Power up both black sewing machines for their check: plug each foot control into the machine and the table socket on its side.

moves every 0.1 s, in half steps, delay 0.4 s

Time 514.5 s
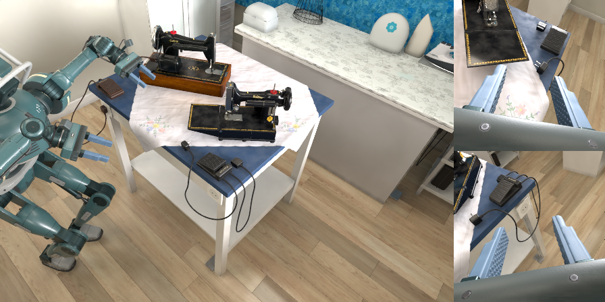C547 R420689417587548508509500400055e334683349 L436689513580548464459500409055e362696589

B558461506
B558460506
B558460506
B558461506
B558461506
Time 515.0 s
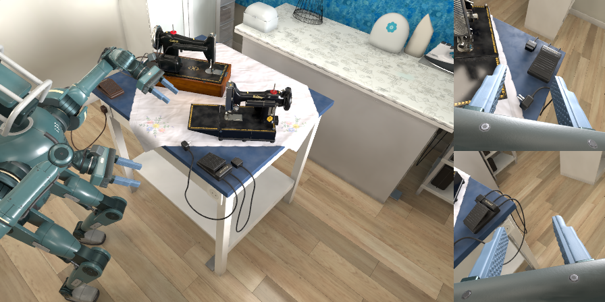C547 R445689396587548510511500401055e358683329 L459689492581548466461500408055e382696569

B557461506
B557462506
B556462506
B555463506
B554463505
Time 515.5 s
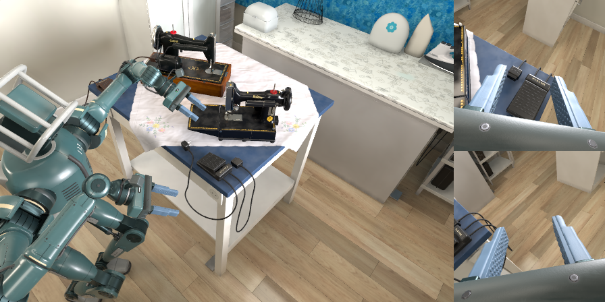C547 R479689370587548512514500401055e396683298 L490689467582548468464500407055e413696539

B553464505
B552465505
B551466505
B549467505
B547468505
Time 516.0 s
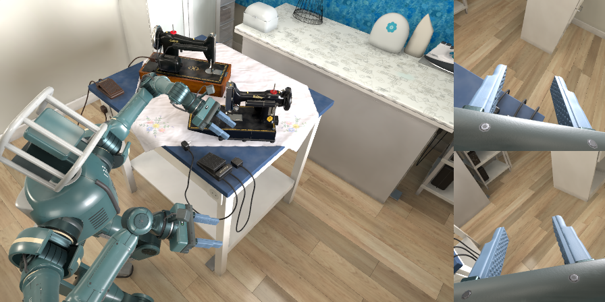C547 R505689350586548514516500401055e421683279 L514689447582548470466500406055e433696521

B545469505
B543470505
B541472504
B539474504
B537475504
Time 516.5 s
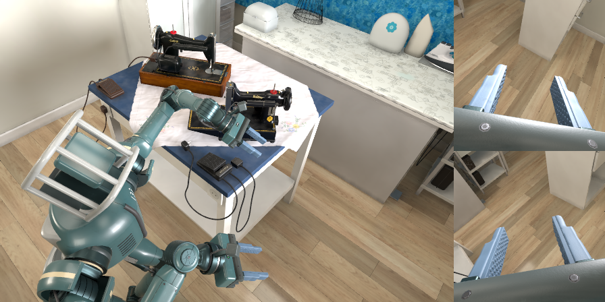C547 R532690331586548516518500402055e449683258 L539689428583548471467500405055e457696500

B535476504
B532478503
B529480503
B527482503
B524484503
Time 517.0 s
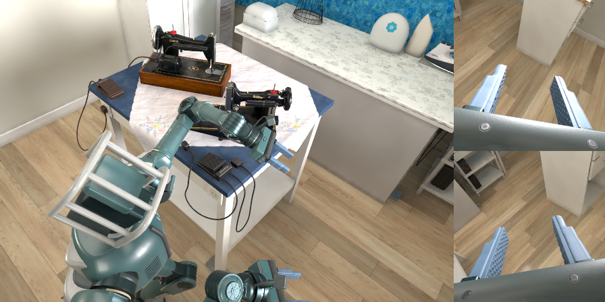C547 R554690316586548517519500402055e473683242 L560689413583548473469500405055e476696483

B521486502
B518488502
B515490501
B512491501
B509493501
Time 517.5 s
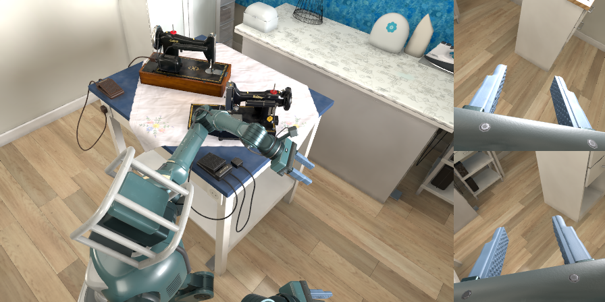C547 R570690305586548518521500402055e489683230 L574689402584548474470500405055e490696472

B506496501
B504498500
B502499501
B502498505
B503496511
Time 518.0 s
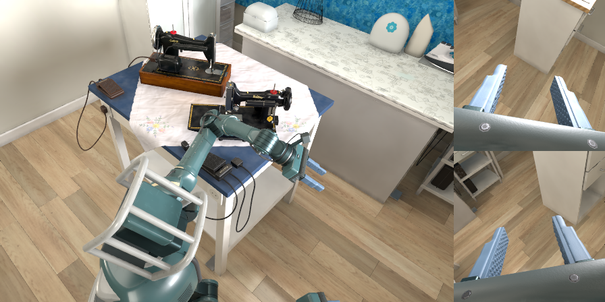C547 R577690300586548519521500402055e497683225 L581689397584548474471500404055e497696466

B506493516
B508490521
B511488526
B513486532
B515485537
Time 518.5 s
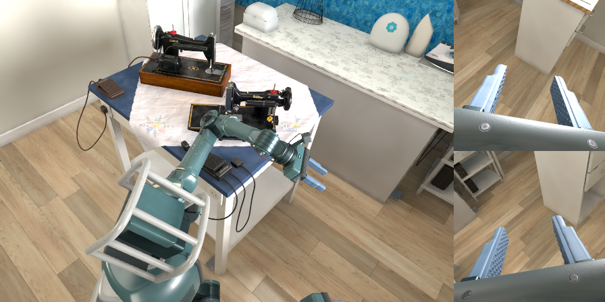C547 R579689301585548520523500403055e501683224 L582689398584548476472500404055e496696466

B516483541
B518480546
B520478550
B522477554
B523476559
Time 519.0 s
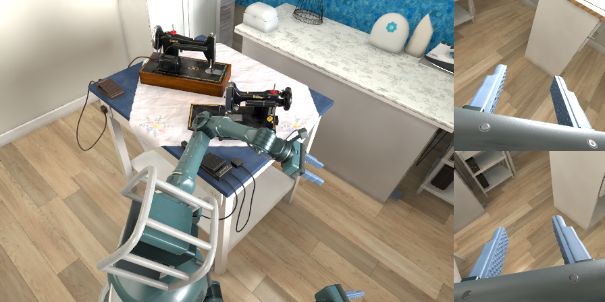C547 R589689308583548529533500406055e519683223 L581689405587548485483500401055e488696463

B525474563
B527473566
B528472569
B529470572
B530469575
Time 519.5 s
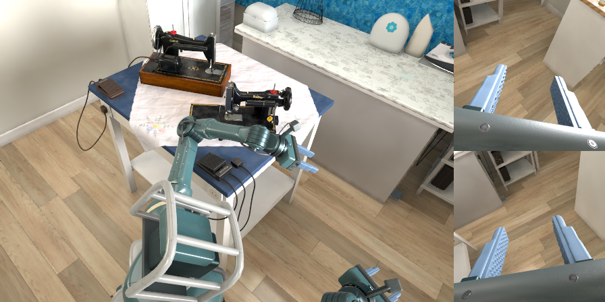C547 R606689327574548547554500416055e561683229 L576689419588548505506500400055e471696454

B532468577
B533468579
B533467580
B533466582
B534466583
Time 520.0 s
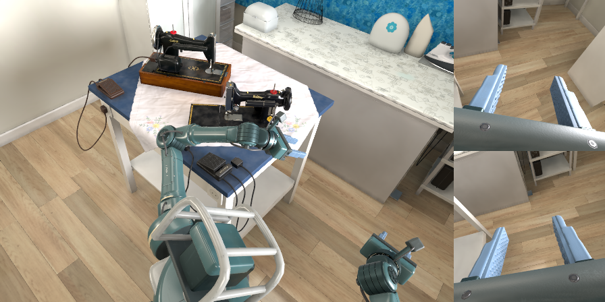C547 R620689354558548566575500434055e605683248 L566689434583548529533500406055e456696438

B535466584
B535466584
B534466584
B534466583
B534466582
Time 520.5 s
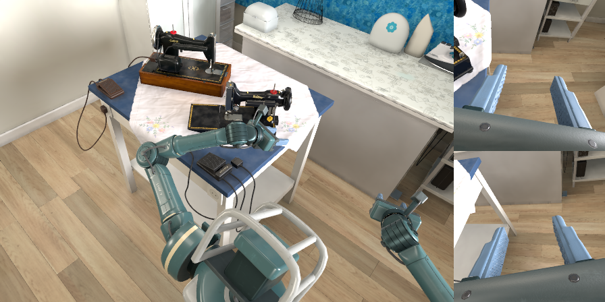C547 R627689388535548580592500460055e646683284 L551689448570548553561500421055e444696417

B533467582
B533467580
B532468578
B531469576
B530470574
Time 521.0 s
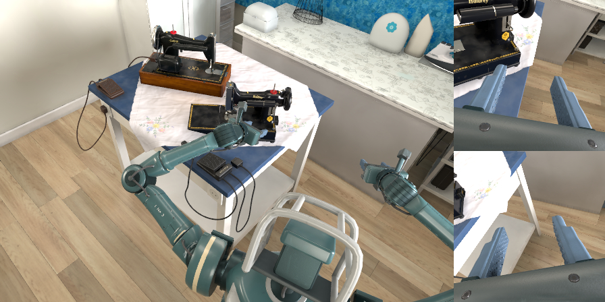C547 R624689421510548587599500489055e669683321 L533689456551548571581500441055e440696397

B529471571
B527472568
B526473565
B525474561
B523476557
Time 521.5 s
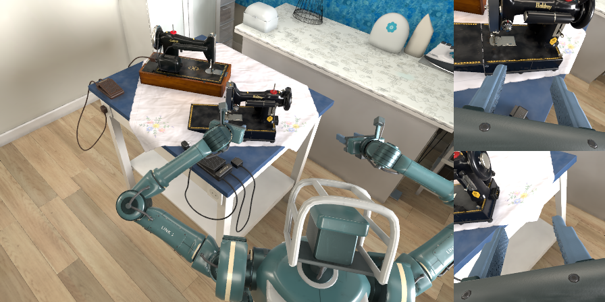C547 R610689451483548586598500519055e683683369 L513689458528548583595500468055e442696374

B521478553
B519480549
B517481544
B515483539
B514485535
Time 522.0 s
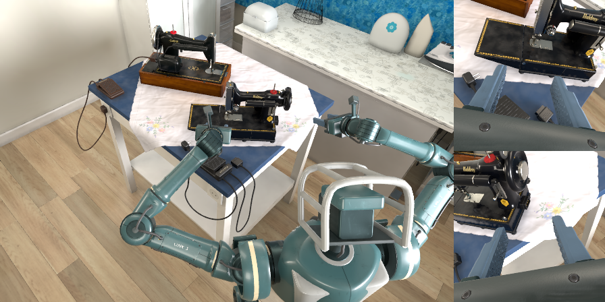C547 R593690472463548579591500542055e684683411 L497689455507548588600500493055e448696357

B512487530
B510490524
B507492519
B505494514
B503496509
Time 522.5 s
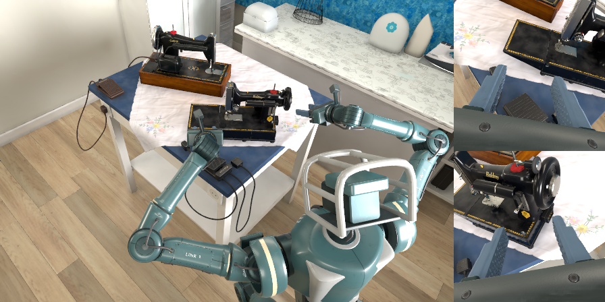C547 R578689484450548572582500557055e678683439 L487689451492548587600500509055e455696346

hold
hold
hold
R482516487498498499510
R464532472497496496500
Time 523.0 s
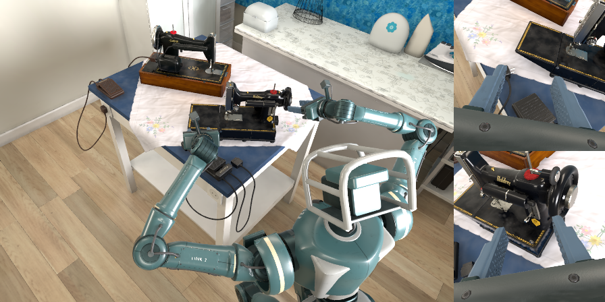C547 R572690488445548569578500562055e675683449 L483689448486548587599500516055e458696342

R448544460497494496500
R439554451495494496500
R436558448495494496500e441486517
R434558447495492496500e437488517
R434556447495492496500e432492517
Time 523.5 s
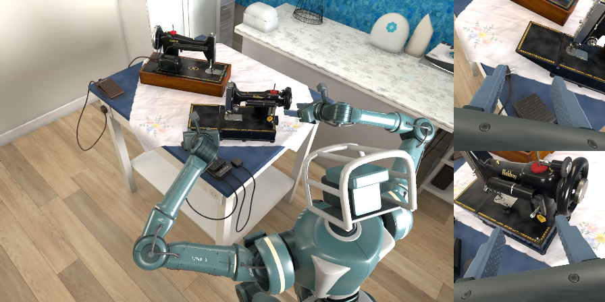C547 R568693485445549567577500563065e672682451 L483689448486548587599500516055e458696342

R434558447495492496500e426496516
R434560447495492496500e423500512
R436558448495492496500
R439554451495494496500
R444550456495494496500
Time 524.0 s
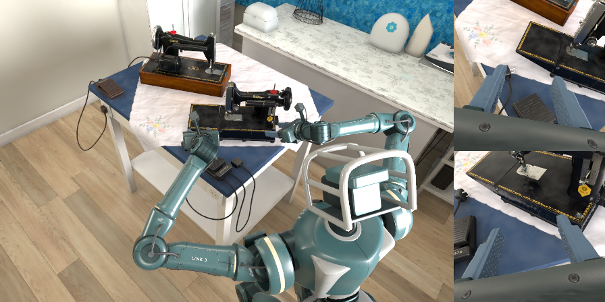C547 R550708471443554561573500568065e655679456 L483689448486548587599500516055e458696342

R457538464496494498500
R472526476496496498500
R485512489
R495504496
hold
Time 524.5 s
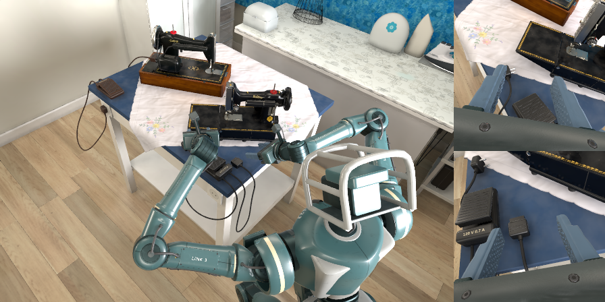C547 R533724457441559555568499573065e633681458 L483689448486548587599500516055e458696342

hold
R491518509500498500480e495506502
R481536517e487516505
R476542522
R479542521
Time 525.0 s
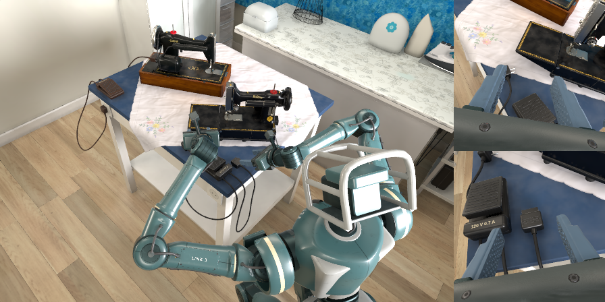C547 R529728453441561553567500574065e628682458 L483689448486548587599500516055e458696342

R483540518
R482536516
R484532515
R488526512
R492514507
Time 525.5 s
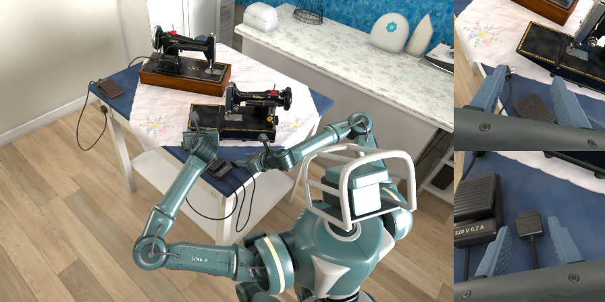C547 R524737458440561553566500575045e625687460 L483689448486548587599500516055e458696342

R497504501
hold
hold
R500500500502500501460 L500500500500500500460
R500500500502500501460 L500500500500500500460
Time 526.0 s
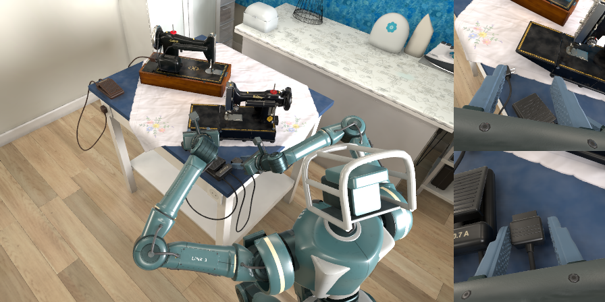C547 R521744461440561553566500575045e621692461 L483689448486548587599500516055e458696342

R500500500500500500460 L500500500500500500460
R500500500498500499462 L500500500500500500460
hold
hold
hold
hold
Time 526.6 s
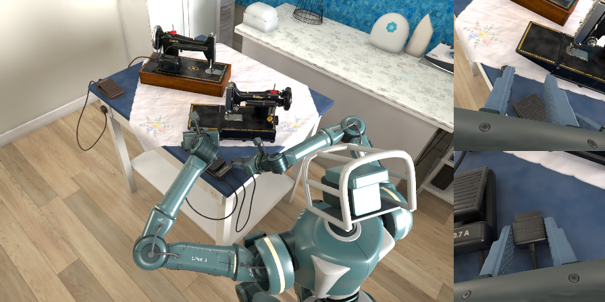C547 R521744461440560553566500575037e621693461 L483689448486548587599500516031e458696342

hold
hold
hold
hold
R503496499
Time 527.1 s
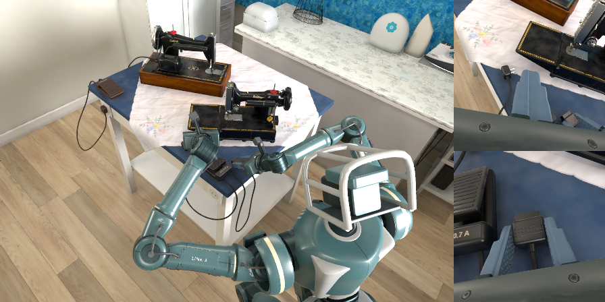C547 R521744461440560553566500575036e621692461 L483689448486548587599500516000e458696342

R509476495e509478495
R519452493502498501500 L504502502
R541442502502492501500 L522508515502502501500
R564446515501488503500 L547518531502506501500
R579466529501484503500e617496505 L569526546503508499500
R589488537501480503500e627514498 L581530554504508500500
R590498543503480504500e635524491 L586532556504508502500
R590500543503480504500e632528478 L586532556504510502500
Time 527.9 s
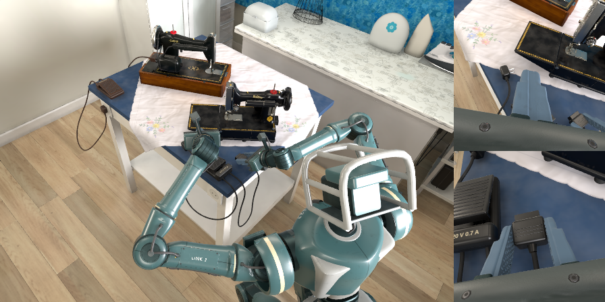C547 R526735460439560552564500577036e628687461 L484690450486547587599500516000e458695343

R589500540501480503500e626530467 L586532556504510500500
R589500540501480503500e618530456 L586532556504510500500
R591498541503480504500e608534449 L586532556504510500500
R593498542503480504500e592536446 L584532555504510500500
R592500544503480504500 L579532557504508500500
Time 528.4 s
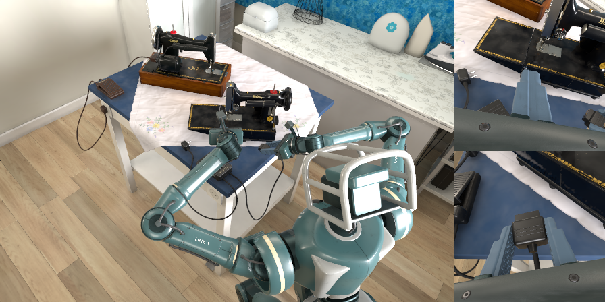C547 R550731470429557540550500587036e663691459 L506698464494545589600500507000e462691361

R588500544503478504500 L571534560504508500500
R582502552504478502500 L555534561504506500500e539512563
R570504562504476502500 L539532563502504501500
R549506574503474504500 L522530561502502501500
R528508586503476504500 L509532560
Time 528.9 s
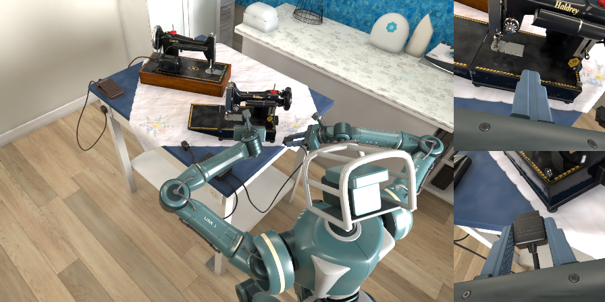C547 R575731481420554526532501595036e691701445 L530707480502541591600500498000e471690383

R507508594505478504500 L502528556
R493510594505480504500 L501524554
R480512585503482504500 L502522547e522512524
R470512572503486504500 L502518538e518506517
R464510543502492501500 L500510520
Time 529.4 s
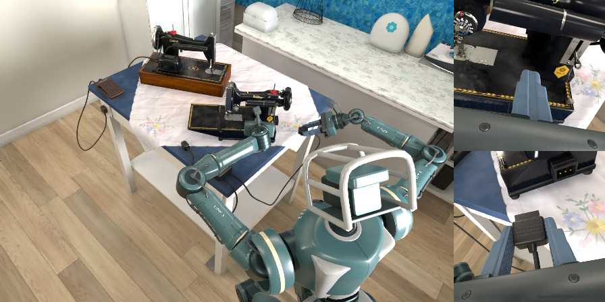C547 R591732503414551507508501600037e690709447 L540717499504539592600500495000e482696399

R465508514
R478502500
hold
R501500503
hold
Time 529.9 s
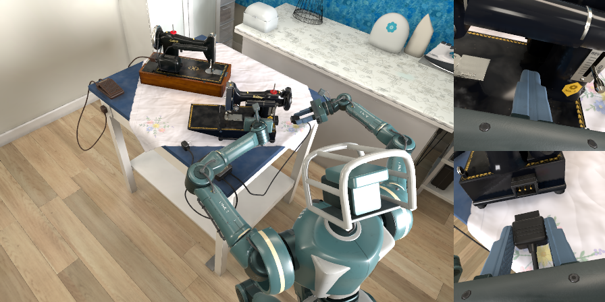C547 R585735520413549495494500600037e673711459 L540722508505539592600500495000e487698404

hold
hold
hold
hold
hold
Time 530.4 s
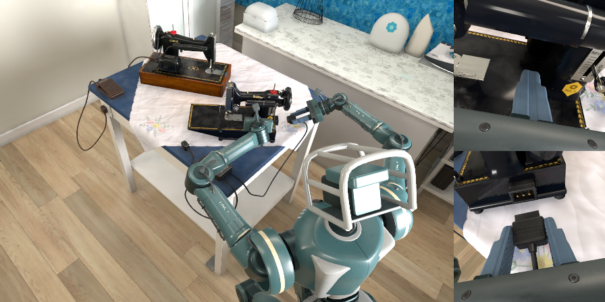C547 R582735521413549495494499600037e671711460 L540722508505539592600500495000e486698403

hold
hold
hold
R489500495500498504500 L501504507
R479502492501494507500 L500508513
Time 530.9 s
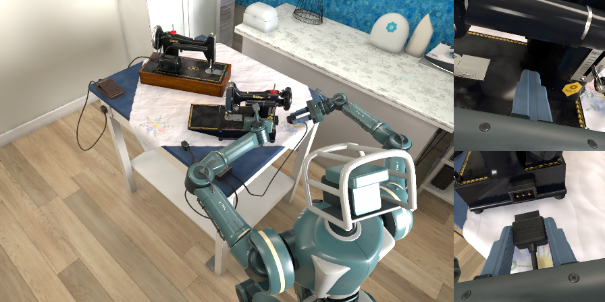C547 R582735521413549495494499600037e671711460 L540722508505539592600500495000e486698403

R474504494500494509500 L499510515500502500500
R475504497500494509500 L499510515
R475502497500494509500 L498510514
R477502498501494507500 L500508513
R478500499502496505500 L505504509
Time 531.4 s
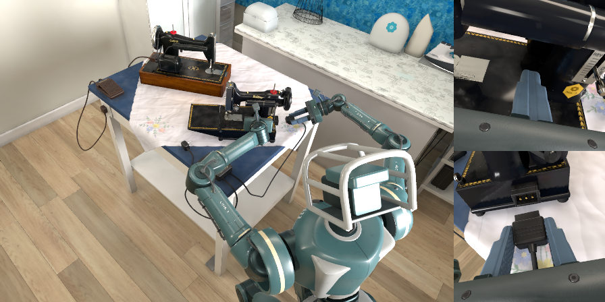C547 R579736520411546493492499600037e669713460 L540723510505539592600500495000e487699405

R482500500501498503500 L512502503
L513500500
R496500500 L513500500
R498502504 L512500499
R498506508 L509500500
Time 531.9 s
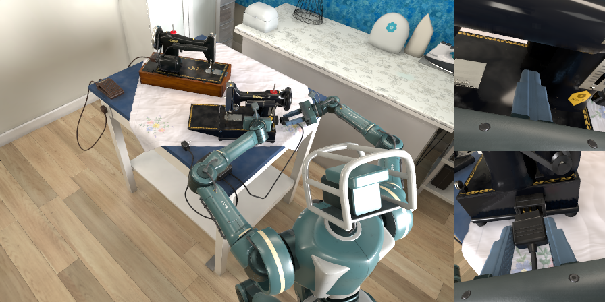C547 R573736519409540489487498599037e666715462 L541725513505539592600500494000e489701406

R499508506
R499508502e500494500 Le502500501
R497506501501506494500e504484500
R494498499499510484500
R493494497500512478500
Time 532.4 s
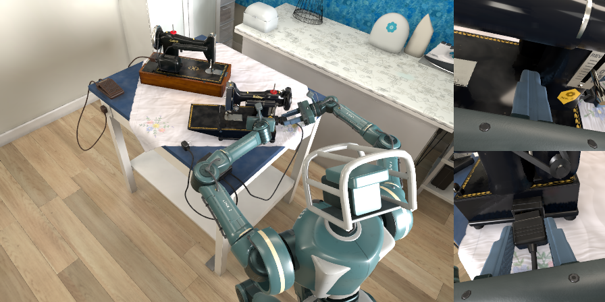C547 R572737520409540489487498599037e664715463 L544725513505539592600500494000e491701407

R491492496499512473500 L502502501
R494492495500512478500
R494494495501508485500
R495496497499504493500
hold
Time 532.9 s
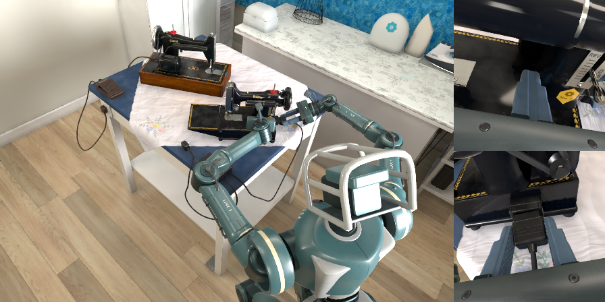C547 R571737519413549494493499600037e664710462 L544725513505539592600500494000e491701407

hold
hold
hold
R491498500501498503500 L511502501
R487498500 L520502500
